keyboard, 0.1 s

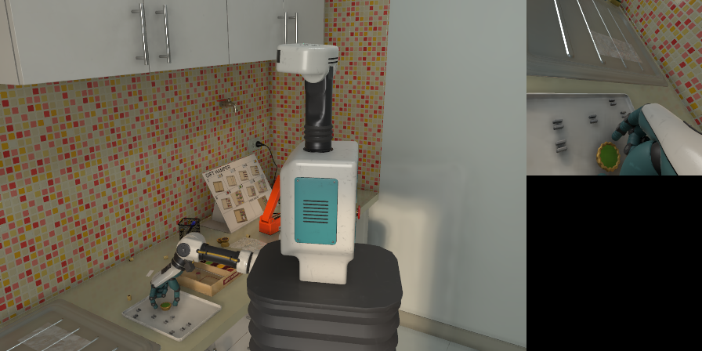R -340 838 1317, 0 100 0, -98 0 -21, 30, tips 15 16 124, 15 78 126, 6 43 74, -10 40 66, -21 39 59. Base. Camera 860, -1 29 96, 100 2 0

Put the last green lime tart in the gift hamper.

> x2 thumb 0 2 0 index 0 -3 0
